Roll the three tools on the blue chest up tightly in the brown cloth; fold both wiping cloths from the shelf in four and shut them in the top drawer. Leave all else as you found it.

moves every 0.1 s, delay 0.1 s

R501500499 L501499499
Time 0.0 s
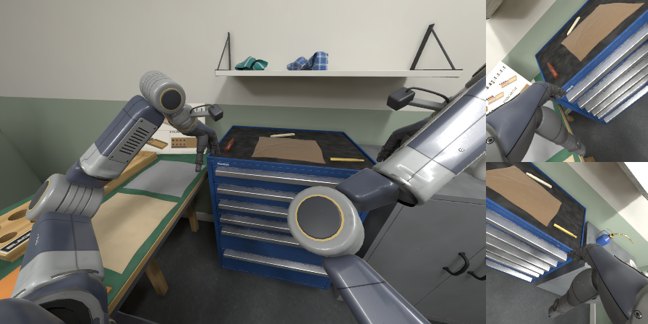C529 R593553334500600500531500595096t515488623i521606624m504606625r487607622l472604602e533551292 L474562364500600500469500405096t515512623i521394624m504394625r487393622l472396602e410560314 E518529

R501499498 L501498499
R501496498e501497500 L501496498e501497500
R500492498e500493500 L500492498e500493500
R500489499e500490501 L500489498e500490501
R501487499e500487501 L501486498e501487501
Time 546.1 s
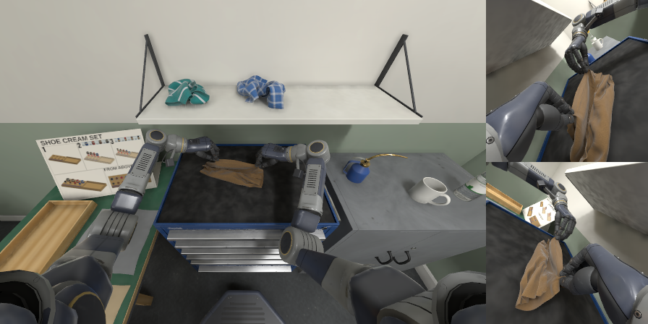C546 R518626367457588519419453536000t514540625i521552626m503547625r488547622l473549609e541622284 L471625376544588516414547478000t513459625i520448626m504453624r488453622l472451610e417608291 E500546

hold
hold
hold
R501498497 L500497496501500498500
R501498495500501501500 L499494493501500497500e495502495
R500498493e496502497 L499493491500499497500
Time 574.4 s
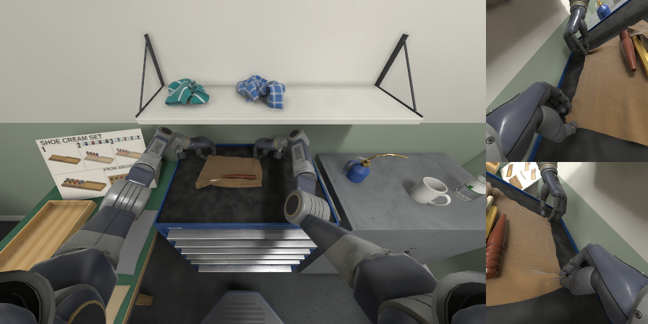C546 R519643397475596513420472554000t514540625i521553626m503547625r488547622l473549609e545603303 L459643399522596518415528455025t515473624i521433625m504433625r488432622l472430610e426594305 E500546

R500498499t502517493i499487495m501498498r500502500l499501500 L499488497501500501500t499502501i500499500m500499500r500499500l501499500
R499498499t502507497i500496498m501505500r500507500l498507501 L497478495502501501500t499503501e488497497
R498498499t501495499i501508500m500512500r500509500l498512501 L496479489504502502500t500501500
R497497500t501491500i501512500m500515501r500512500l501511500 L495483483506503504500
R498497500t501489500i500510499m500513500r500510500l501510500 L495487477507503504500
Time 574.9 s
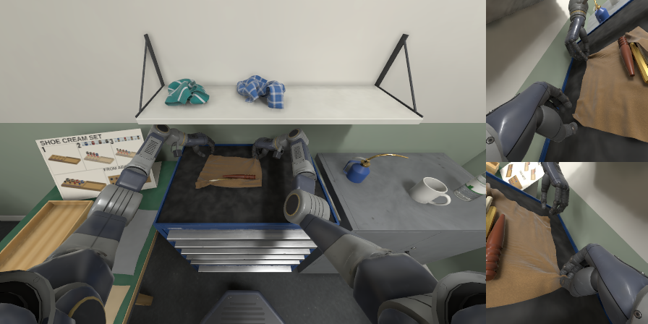C546 R518642397475596513420472554006t515537624i521559626m504557625r488556622l471559610e544603303 L457635395519596523413527459028t515475625i521432625m504432625r488431622l473429609e418598299 E500546

R499495499t500493500i500505499m501506500r500507500l501506499 L495489474506503504500
R500485495500503500500t500498500i500500499 L496491472505503503500
R500476491500507500500 L497493472506503503500
R501481485500511499500i500499500 L497495472506503504500
R503489480501514499500 L498496472506503504500
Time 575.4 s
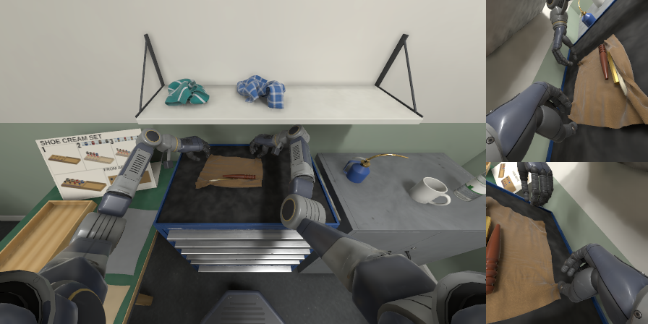C546 R518635394477596515426473561017t515531624i521563625m504563625r488563622l472565609e540608298 L454630381513593534409525467028t515475624i521432625m504432625r488431622l473429609e410608285 E500546

R504494477501515499500e485526472 L500498475507503504500e493513479
R505495476500515500500 L501499478507502505500
R504496475500516500500 L502500479507501505500
R504498475500516499500 L502501480507501505500
R503499477500515499500 L502500480507500506500
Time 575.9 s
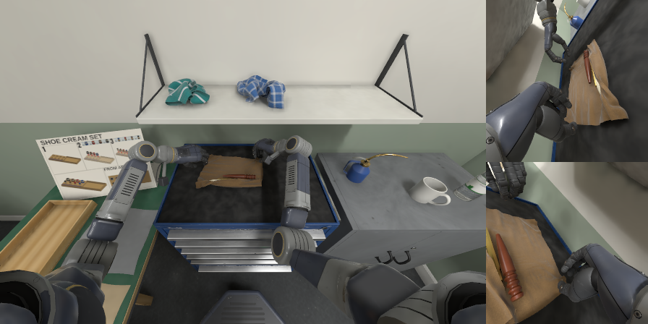C546 R520632382484596523448473581017t515531624i521563625m504563625r488563622l472565609e534622281 L454630370506588546406521473028t515475624i521432625m504432625r488431622l473429609e408616273 E500546

R501499479498515499500 L502500480507500506500
R500499480496514498500 L502501481507501505500
R500500482495514498500 L502502481507501505500
R500501483494514498500 L502502482507501505500
R499501483493514498500 L503502483507501505500
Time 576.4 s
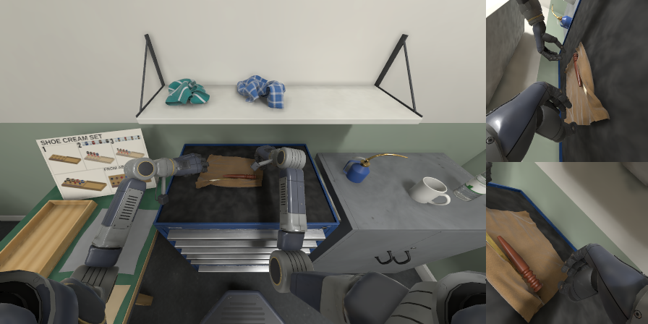C546 R520632371493598519472480594017t515531624i521563625m504563625r488563622l472565609e532627272 L454631360498581558404514477028t515475624i521432625m504432625r488431622l473429609e412624260 E500546

R499502484494514499500 L503503484507500506500
R500503484494514499500 L503503484507500506500e512510479
R500503484494514498500 L503503485507501505500
R500503486494513498500 L503504487507501505500
R500503491496508499500 L502502492
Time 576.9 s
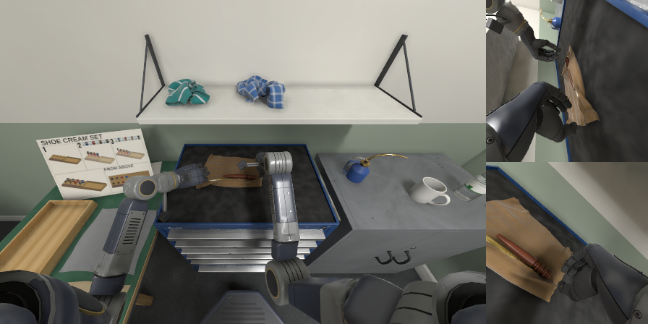C546 R520634363500600508498492600017t515531624i521563625m504563625r488563622l472565609e529628268 L455633353491571569402507479028t515475624i521432625m504432625r488431622l473429609e421631248 E500546

L501500497501500501500
hold
R501499500500500500500
hold
hold
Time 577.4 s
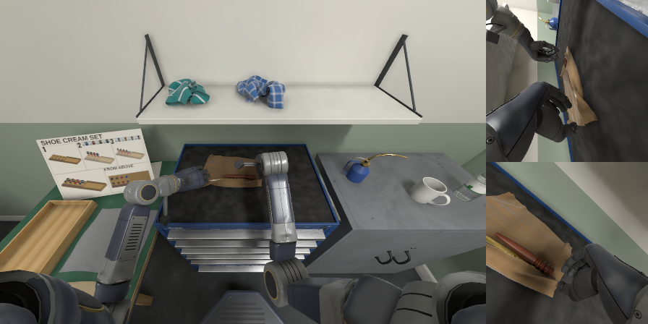C546 R520635362500600507500493600017t515531624i521563625m504563625r488563622l472565609e529628268 L455633352490571570402507479028t515475624i521432625m504432625r488431622l473429609e422632247 E500546

R500502498499500500500 L502502499501499499500
R500506499 L503505499501497498500
R500507500498500500500 L502506500500496498500
R501506499 L502506500500497498500
R501505499499500500500 L503507500501497498500
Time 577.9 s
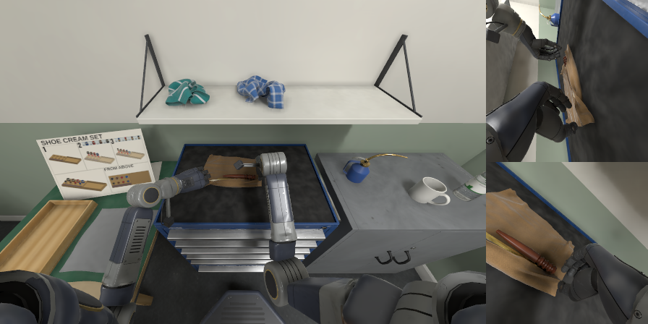C546 R520637362500600505500495600017t515531624i521563625m504563625r488563622l472565609e529628268 L456635353489571570404510475028t515475624i521432625m504432625r488431622l473429609e426633245 E500546

R501506499498500500500 L503508500501497498500
R501506499 L502508500501497498500
R500506499499500500500 L502508501501496498500
R500506499 L502509502
R501505499 L502510503
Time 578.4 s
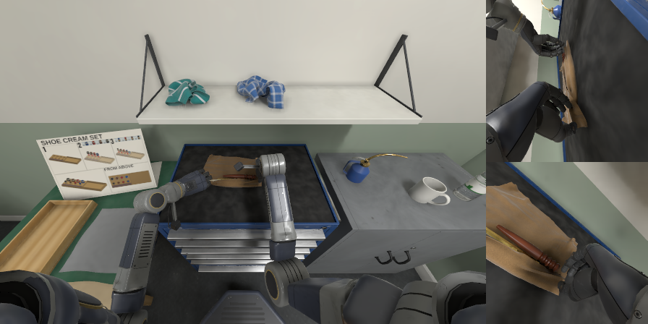C546 R520641362500600502500498600017t515531624i521563625m504563625r488563622l472565609e529628268 L457640354487570570406514469028t515475624i521432625m504432625r488431622l473429609e433635242 E500546

R501506499 L502511504
R500506499 L501509504
L501505502
R501500499t500501500m500501500r500498500l500497500
Rt500506499i499497500m500499500r500496500l500495500
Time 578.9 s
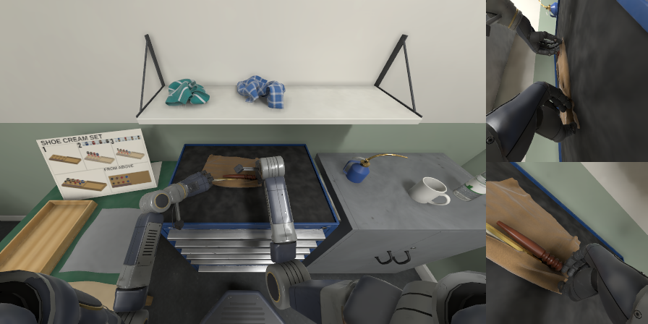C546 R520643362500600502500498600017t515531624i521563625m504563625r488562622l472565609e530629267 L457644356487570570406514469028t515475624i521432625m504432625r488431622l473429609e433635242 E500546

Rt501512497i499495499m500498500 L500500498
Rt501513496i500494498m500496499r500497500
Rt501507498r500498500l500498500
Rt499500500i500499500m500499500r500498500
Rt499496502i500501501
Rt499495502 L501500500
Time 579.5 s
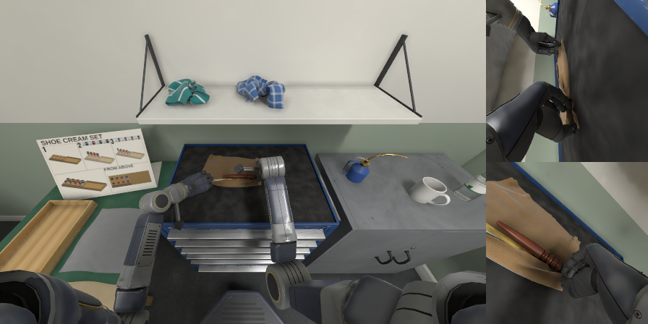C546 R520643362500600502500498600002t516542622i521558624m504560624r488557622l472559609e530629267 L457644356487570570406514469028t514475624i521432625m504432625r488431622l473429609e433635242 E500546

Ri500501501r500499500l500499500
Rt500497501r500498500l500498500 Lt501500500
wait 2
Rt500499500
R500500499t500499500
R499500500 L500501499
R499501500i500501500 Lt502500501
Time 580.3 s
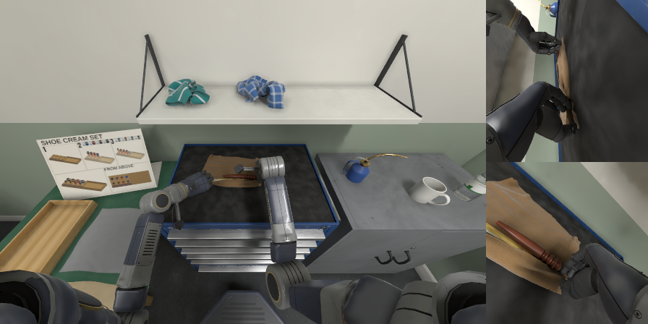C546 R520644362500600502500498600009t515536624i521559625m504560625r488555622l472557609e530628267 L457644356487570570406514469028t514475624i521432625m504432625r488431622l473429609e433635242 E500546

Rt500499500
hold
L501501500
hold
Rt500504499i500498499m500499500 L501501500t501493500i500505500m500505500r500506500l500504500
Rt501509498i500495499m500497500 L502501500
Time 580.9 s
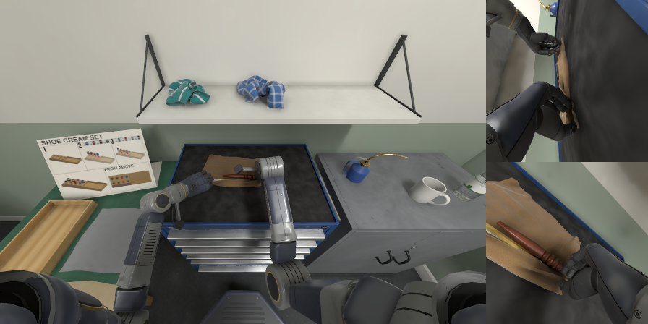C546 R519644363500600502500498600009t515536624i521559625m504560625r488555622l472557609e530628267 L457645356487570570406514469026t514474625i521432625m504433625r488432622l473430610e433635242 E500546

L503501500t501493499i500505500m500505500r500506500l500505500
Rt500504499i500498500m500499500 L504500500t502493499i500505500m500505500r500506500l500505500
Ri500499500m500499500r500499500l501499500 L504500500t501494500i500505500m500505500r500506500l500506500
Rt500502500r500498500 L504500500i500504500m500505500r500506500l500506500
Ri500498499 L504500500t500496500i500505500m500505500r500506500l500506500
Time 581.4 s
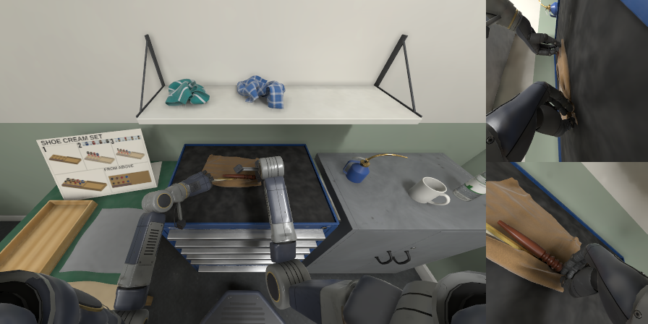C546 R519644363500600502500498600000t515542622i521556625m505557625r488554622l473556609e530628267 L459645357487570570406514469007t515464625i521441625m504441625r488443622l473439610e433635243 E500546

Rl500499500 L504500500t500495500i500504500m500505500r500506500l500506500
Rt500503499i500497499m500499500r500499500l500499500 L503500500t500494500i500504501m500505500r500506500l500506500
L503501500t500495500i500504500m500506500r500506499l500506500
Rl500499500 L503501500t500493499i500505500m500506500r500505499l500506500
Lt501492499i501506499m500506500l500505499
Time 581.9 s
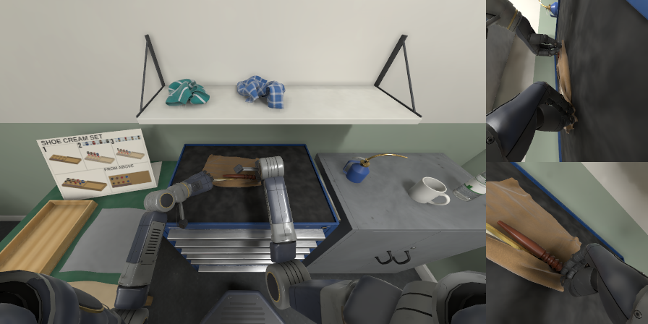C546 R519644363500600502500498600000t515542623i521556625m505556625r488553622l473555609e530628267 L460644357487570571406514469000t514460626i520447626m504449626r488452621l472448610e432635244 E500546

Rm500499500 Lt501493498i500503499m500501499
Lt503485495i500507497m501503498
Lt503477492i499512495m501506497
Lt504477492i499513495m501508497
hold
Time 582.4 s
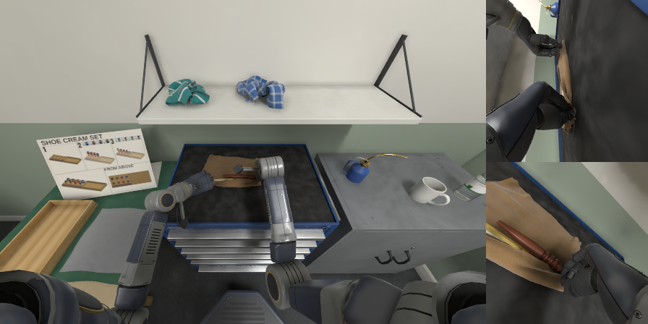C546 R519644363500600502500498600000t515542623i521556625m505556625r488553622l473555609e530628267 L460644357487569571406514469000t513454625i522450625m504450626r488453621l472451609e432635244 E500546

Ri500496499
Rt500503499
Rt500504499r500499500
Ri499496499l500499500
Rt501505499m500499500 L500500498498500500500t504484494i499509497m500506497r500498501l500498501
L500497498496501499500t503498499i500498500m500495500r499491501l498491501
Rt501506498i500495498 L500495498495501499500t502515500i500487500m500486499r500484501l499481501
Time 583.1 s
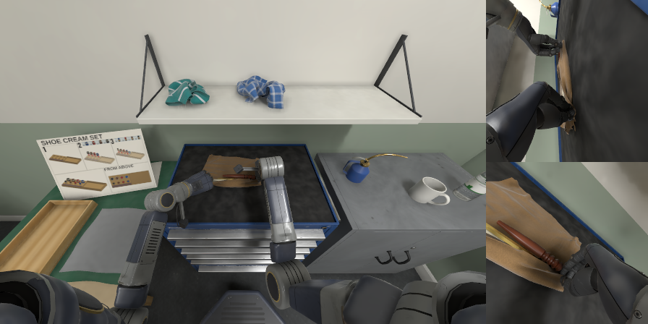C546 R519644363500600502500498600000t515542623i521556625m505555625r488552622l472554609e530628267 L460644357488571569406514469000t513454625i522450626m503450627r488452622l472450609e430635245 E500546

Rt501506498i500494498m500498499r500499500l500499500 L499494497495501499500t502520500i500483500m500486500r500482500l500479500
L499495497496501499500i499486500m500488499l501488499
Rt501507497 L499496498496500499500i499492500m500493500r500493499l502495499
L497497499495500499500
L497498499495501499500
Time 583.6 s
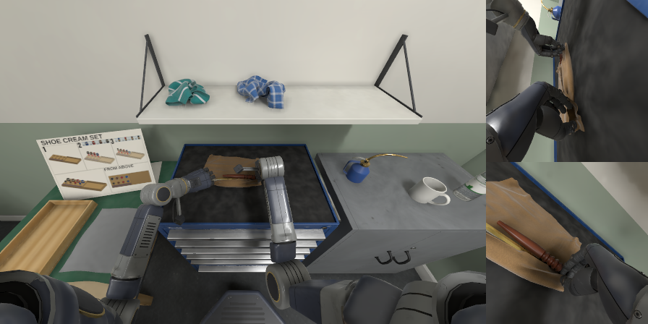C546 R519644362500600502500498600000t515543623i521556625m505553624r488551622l472553609e530628267 L460642356490577563406513469026t515474625i521433626m504433626r487432621l472430609e424632249 E500546

L496499499496501499500r500499500
L493500499497500499500
L494501499498500500500
Rt501503500i499496499m500501501 L497502499
L500503499
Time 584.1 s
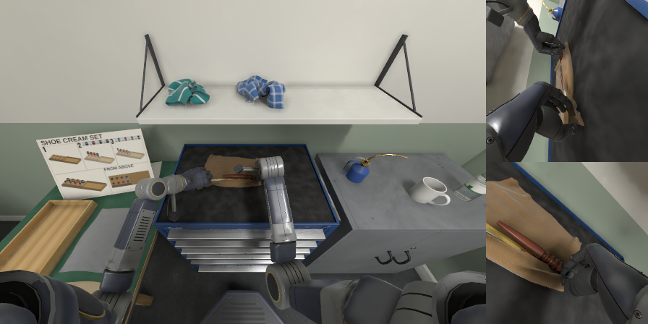C546 R519644362500600502500498600000t515543623i521556625m505553624r488551622l472553609e530628267 L457643356492581558406512469027t515474625i521432626m504432626r487431621l473430609e421631251 E500546

Rt501503499 L501503499
Rt501504499i500494499m500499500r500499500l500499500 L501503499
Rt501505498i500494498 L501503499
hold
Rt501507498i500494498m500499500r500499500l500499500
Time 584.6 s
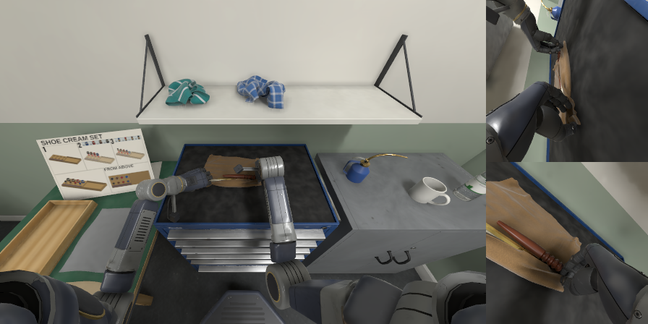C546 R519644362500600502500498600000t515542623i521555626m505553625r488550622l472552609e530628267 L457644356492581558406512469027t514474624i521432626m504432626r487431621l473430609e422631251 E500546

L501501499t501501500
Rt501507498
Ri499493497m500499499
Rt501508497r500499500 L500499499t502501500
L500495499500500499500
Ri499492498m500499500 L502493499
L505496498
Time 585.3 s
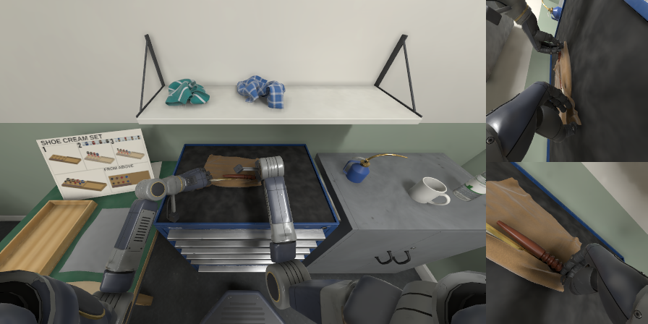C546 R519644362500600502500498600000t515544623i521556626m505552624r488548622l472551609e530628267 L457643356492581558406513469028t516475624i521432626m504432626r487431621l473430609e422631251 E500546

Rt501508497 L506500498t499500500
Rt502509497 L504503499
Ri499492497m500499499l500499500 L501504500
Rt502510497 L500503499e497499500
Rt502510496m500498499 L501502499
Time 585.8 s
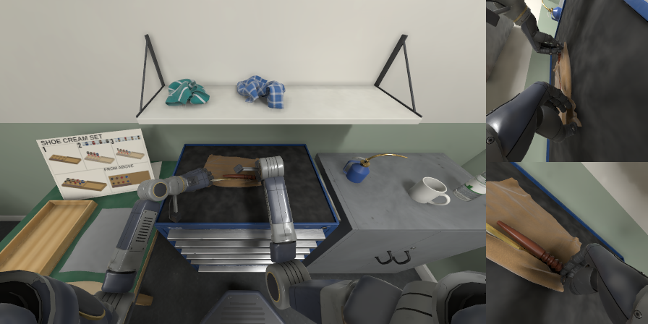C546 R519644362500600502500498600000t514544623i521555626m504552624r488548622l472550609e530628267 L458644356492581558406513469028t514475624i521432626m504432626r487431621l473430609e422631251 E500546

Ri500491496
Rt502510496
Rt502511496 Lt502500501
Ri499490497
Rt502511496
L501501500500500499500t502494500i500506500m500506500r500504500l500505500
Rt502512495i499490496m500498499 L502501500500500498500t502493500
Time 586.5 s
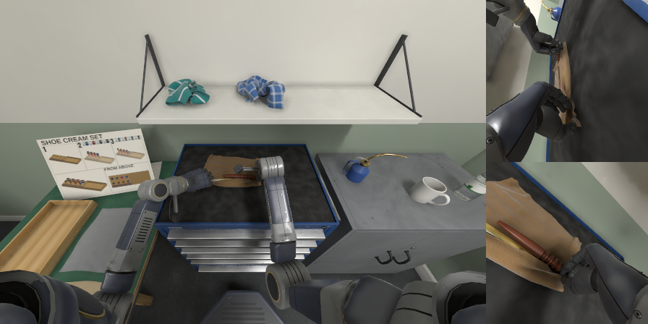C546 R519644363500600502500498600000t514544623i521555626m504552624r488548622l472550609e530628267 L458644356492581558406513469027t514474625i521432626m504432626r487431621l473430609e422631251 E500546

L503501500501500497500i500506500m500506500r500504500
Rt503513495i499489496 L504501500501500497500t502494500i500506500m500506500r500504500l500505500
Rm500497499 L504501500501500497500t502494500i500506500m500506500r500504500
L503501500501501496500t502494500i500506500m500506500r500504500l500505500
L503501500501501495500t502493499i500507499m500507499r500504500l500505500
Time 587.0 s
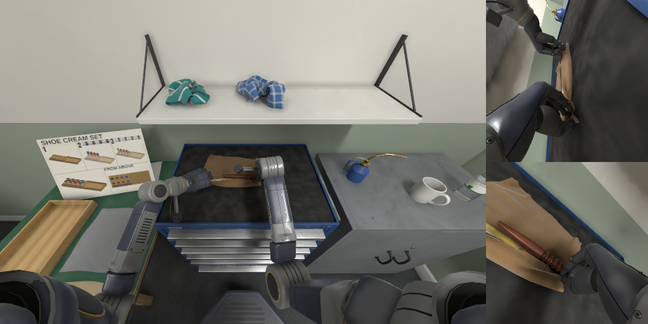C546 R519644363500600502500498600000t514545623i522555626m504552624r488548622l472550609e530628267 L459644356496580559407518469008t513466625i521442626m504442626r487438621l473438609e423632250 E500546

Rt503513495r500499500 L503501500502500494500t502494499i500507499m500506499r500504500l500505500
L502501499503500492500t502494500i500506500m500506500r500504500l500505500
L502501499503500491500i500505499m500505500r500504500l500505500
Rl500499500 L502501500502500492500t502494500i500506499m500505500r500505500l500505500
L501501500501500496500t502493499r500505500l500505500
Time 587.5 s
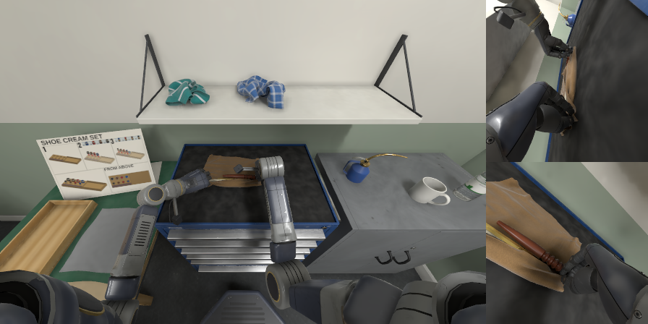C546 R519644363500600502500498600000t514545623i522555626m504552624r488547622l472550609e530628267 L461644357507578563410532471000t513461625i521448626m503451626r487444621l472445609e427634246 E500546

Rt503514495i499488496 Li500503499m501502499r500506500l500505500
Lt503489496i499506497m501503498r500507500
Rt503514494 Lt504483494i498510496m501505497r500505500
Ri498488495m500496498 Lt504479492i498513495m501507497
Rt502511496i498489496m500497499
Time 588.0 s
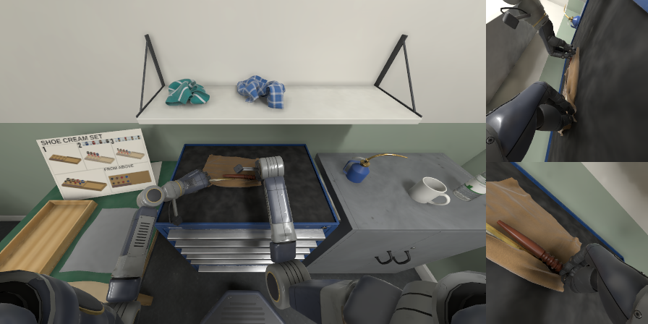C546 R519644363500600502500498600000t514546623i522555626m504552625r488547622l472549609e530628267 L461644357509577563411534471000t513459625i521447626m504452626r487453622l472451609e428634246 E500546

Rt502506498i498492497m500498499
hold
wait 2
R501497499t503508497 L501497499498501500500
R501494498501500500500i499491497 L500494499497502500500
R500493499m501497499 L499492500497502500500t504483494i499511496m500506497
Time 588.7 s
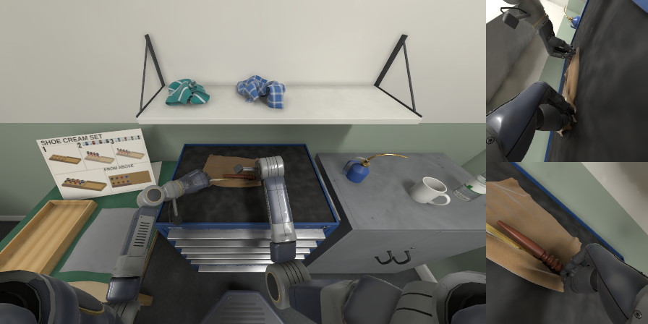C546 R519643362500600502500498600000t513546623i521554626m504552625r488547622l472549609e530628267 L461644357509578561410533471000t513458625i521447626m505452626r487453622l472451609e425633248 E500546

R500493499501499500500t503509497e496498500 L499491500496502500500t503488496i499509497m499504497
R500493499 L500491500496503500500t503490497i500508498m499504498
R500493498502500501500 L500492500496503500500m500504498
R501493498t503510496i499491496 L500492500496502500500
R501494499501500500500i499490496m500496498 L499492500497502500500
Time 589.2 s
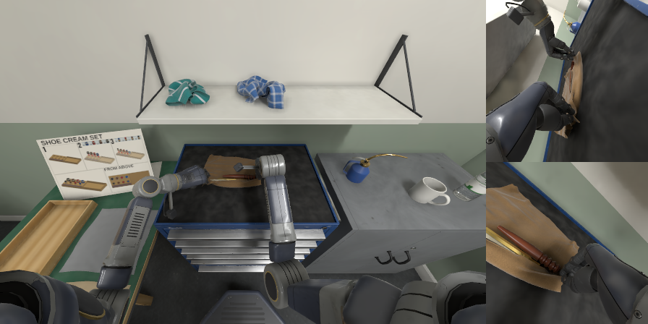C546 R519640362500600505500495600000t513545623i521554626m504552625r488547622l472549609e529628266 L460640357512583555409531473000t513459625i522449626m504452626r487453622l472451609e418629254 E500546

Rt503511496 L500495500
hold
L501499499
R501499498t503511495 L501499498500500500500
Rt503512495i499489496 L501498499
R501497499 L499496500497502499500
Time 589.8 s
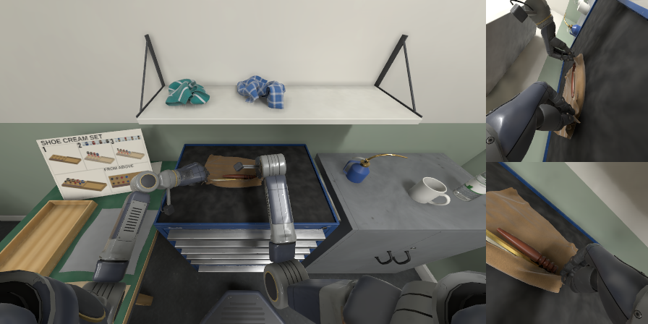C546 R519638362500600505500495600000t513546623i521554626m504552625r488547622l472549609e529628267 L460638357513584553409531474000t513459625i522449626m504452626r487453622l472451609e416628255 E500546

R501495499 L497492502493503498500
R501495500501500500500t503513495i499489496 L497491503492504498500
R501495500 L497492504493504498500
R502495500501500500500i499488495m500495498 L498494504493504498500
R502495501t503514494 L499495504493504498500
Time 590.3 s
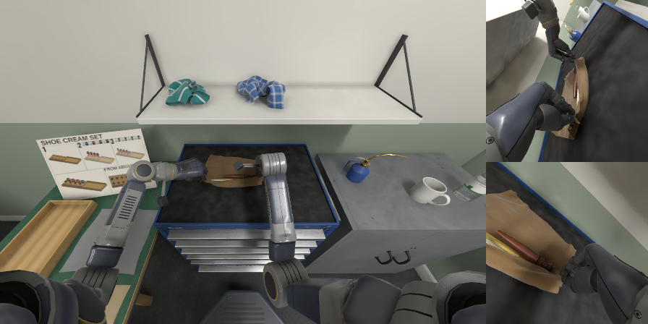C546 R519636362500600506500494600000t513546623i521554626m504552625r488547622l472549609e529627267 L458635359519589541408531476000t513459625i522449626m504452626r487453622l472451609e410621265 E500546

R501497502 L499497505492504498500
R501499503 L499499506492504498500
R501499505 L499500506493504499500
R501500505 L500499507493503499500
R501500504499500500500 L500499508492503498500
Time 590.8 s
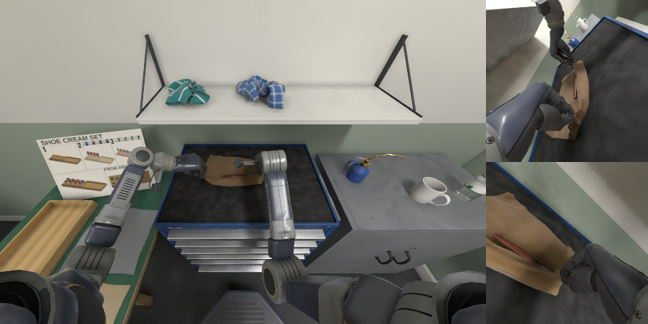C546 R519635365500600507500493600000t513546623i521554626m504551625r488547622l472549609e528626269 L458635361525593526407531479000t513459625i522449626m504452626r487453622l472451609e407614275 E500546

R501501503 L500500508492504498500
R501501503 L500500508493504498500e499483522
R501500504 L500499508493503499500
L501499505
hold
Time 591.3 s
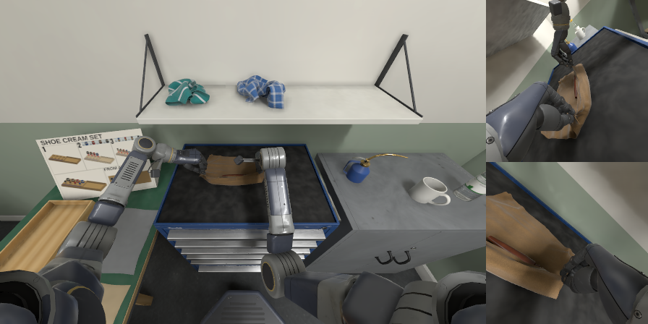C546 R519636367500600506500494600000t513546623i521554626m504551625r488547622l472549609e527625271 L457634366529595510407531480000t513459625i522449626m504452626r487453622l472451609e407607285 E500546

L501499498500500500500
hold
hold
R501501501499500500500 L500501502498501500500
R502502504 L499502505497502499500
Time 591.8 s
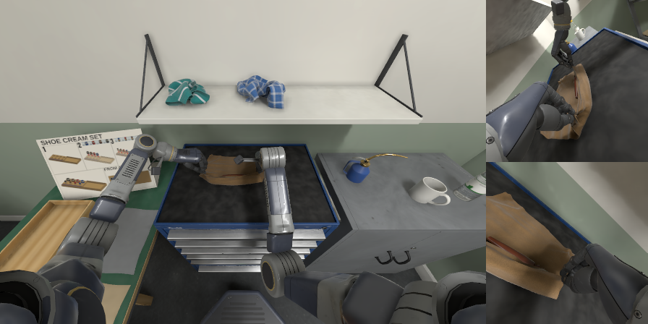C546 R519636367500600505500495600000t513546623i521554626m504551625r488547622l472549609e527625272 L457635366529595509407531480000t513459625i522449626m504452626r487453622l472451609e408606286 E500546

R502501505499500500500 L500502506496502499500
R501501504499500500500 L500501506496502499500
R501501504499500500500 L500501505496503500500
R501501504499500500500 L499501505496502500500
R501501504499500500500 L499501505496502499500t502490497
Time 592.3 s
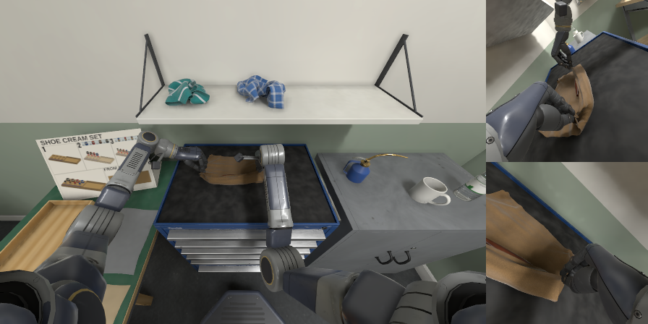C546 R520637370500600503500497600000t513546623i521554626m504551625r488547622l472549609e526623275 L457636370531595500406531482000t514458625i522451625m504452626r487453622l472451609e411601293 E500546

R502500504499500501500 L500501505496502499500
R502501504499500501500 L500501505496502499500t502488496i499505498
R501501503499501500500 L500501504496502500500t503486495i499506497m501505497
R501500501 L501500502t503484494i498507497
R501499500500500500500 L501499499500501500500t503483494i498507497m500506497
